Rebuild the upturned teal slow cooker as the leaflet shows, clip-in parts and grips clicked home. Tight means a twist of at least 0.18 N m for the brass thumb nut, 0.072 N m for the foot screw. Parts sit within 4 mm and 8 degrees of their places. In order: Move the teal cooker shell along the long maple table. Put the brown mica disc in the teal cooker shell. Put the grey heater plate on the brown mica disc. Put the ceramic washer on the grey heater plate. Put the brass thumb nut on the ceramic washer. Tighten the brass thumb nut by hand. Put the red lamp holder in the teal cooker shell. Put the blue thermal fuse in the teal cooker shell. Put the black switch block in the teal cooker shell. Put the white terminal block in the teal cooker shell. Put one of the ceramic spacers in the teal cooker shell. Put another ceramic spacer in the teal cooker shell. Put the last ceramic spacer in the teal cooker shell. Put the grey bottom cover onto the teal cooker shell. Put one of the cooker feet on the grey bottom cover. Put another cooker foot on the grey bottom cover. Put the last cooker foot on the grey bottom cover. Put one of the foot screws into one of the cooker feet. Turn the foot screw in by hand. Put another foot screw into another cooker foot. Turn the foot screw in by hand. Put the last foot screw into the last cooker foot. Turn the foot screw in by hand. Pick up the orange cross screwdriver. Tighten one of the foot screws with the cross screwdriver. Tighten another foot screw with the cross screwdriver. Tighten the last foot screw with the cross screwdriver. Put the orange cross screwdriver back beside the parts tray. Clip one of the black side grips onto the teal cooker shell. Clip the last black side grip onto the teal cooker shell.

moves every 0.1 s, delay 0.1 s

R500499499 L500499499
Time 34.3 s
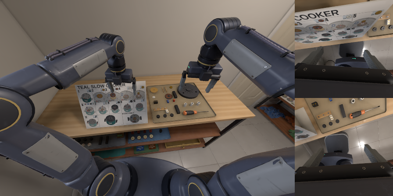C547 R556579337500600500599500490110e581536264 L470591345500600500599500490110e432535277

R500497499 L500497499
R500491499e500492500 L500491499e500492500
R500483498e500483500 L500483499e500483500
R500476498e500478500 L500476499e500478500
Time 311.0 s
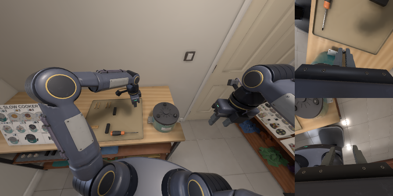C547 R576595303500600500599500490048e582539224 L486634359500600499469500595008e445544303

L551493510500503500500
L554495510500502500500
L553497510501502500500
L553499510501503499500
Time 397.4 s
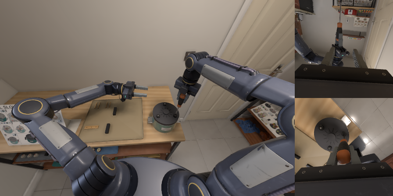C547 R550606345499600499574501432028e579538272 L502600357599505490510500599048e394579305

R500502499500546501500
R500502499500547501500e500499498
R500502499501547500500
R500502499501546501500
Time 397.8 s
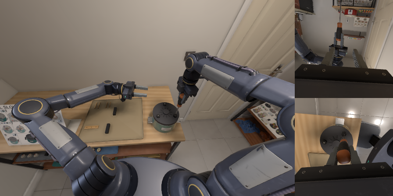C547 R550606345499600500515500401028e578537271 L502600357599505490510500599048e394579305

R500502499501546501500
R500502499500544500500
R500502500500527500500
hold
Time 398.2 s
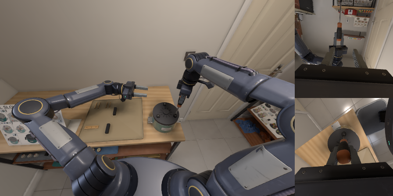C547 R550606345499600501454501411028e576536271 L502601357599505490510500599048e394579305

R500502499501503500500
hold
hold
R500496499501499501500
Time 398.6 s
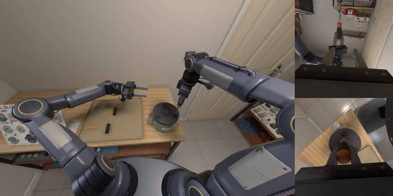C547 R550606345499600501452501412028e576536270 L502601357599505490510500599048e394579305

R500490499501497501500
R499481499501493500500
R498479499500487500500
R496486499500474500500
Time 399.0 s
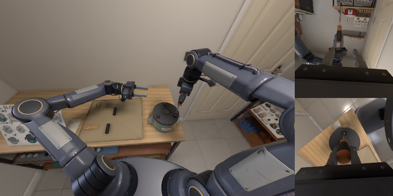C547 R549601345499600502459501409028e576536269 L502600356599505490510500599048e394579305

R494495499500462500500
R492498499500455500500
R492499498500452500500
R491499498500450500500
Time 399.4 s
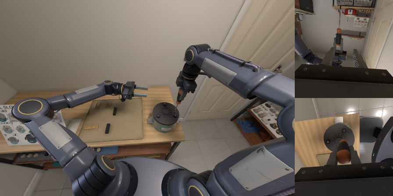C547 R546598345498600501514501401028e577536271 L502600356599505490510500599048e394579305

R491500498500451499500
R492500499500450499500
R492500499500450500500
R492499498500450500500
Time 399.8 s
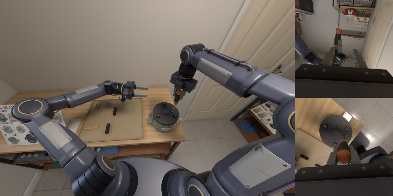C547 R543599345499600499576501435028e577537273 L502601356599505490510500599048e394579305

R492499498500449500500
R492499499500450500500
R492499499500451500500e504505510
R492499498500452500500
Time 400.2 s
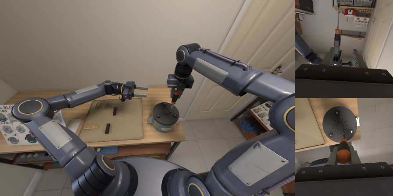C547 R539599345499600498600501503028e577538276 L502601356599505490510500599048e394579305

R492500498500451500500
R492500498500450500500
R492499499500449500500
R492499499500451500500
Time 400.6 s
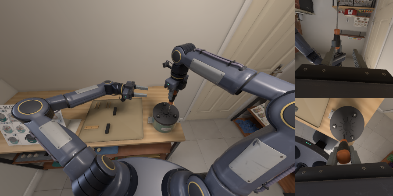C547 R535599344501600498572501569028e579540279 L502600356599505490510500599048e394579305

R492499498500451500500
R492499499500450500500
R492499499501451500500
R492500499501450500500
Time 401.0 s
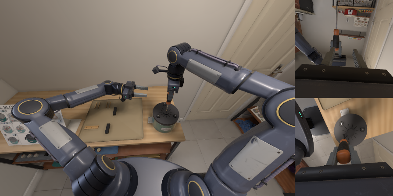C547 R532598344502600499508501600028e579542282 L502600356599505490510500599048e394579305

R492500498500450500500
R492499499500451500500e505508512
R492499499500450500500
R493499499500450500500
